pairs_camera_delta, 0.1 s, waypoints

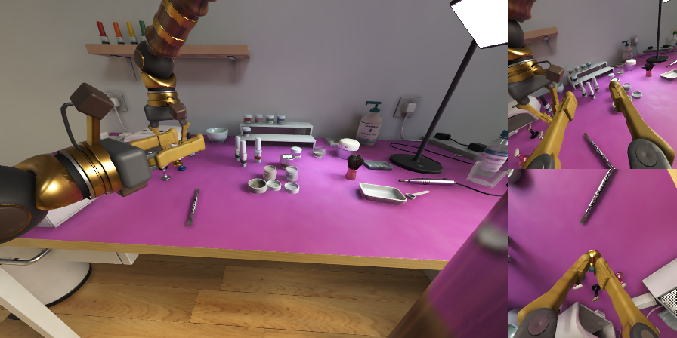R -212 -47 459, 0 89 45, -90 20 -39, 8. L -131 -52 310, 50 -40 77, 87 24 -43, 55. Camera 283, 1 -88 -47

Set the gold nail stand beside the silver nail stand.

R: position x=-6 y=+26 z=+22 rotation rx=+0.6 ry=+4.5 rz=+3.1 grip=-1 | L: position x=+0 y=+0 z=+0 rotation rx=+0.0 ry=+0.2 rz=-0.1
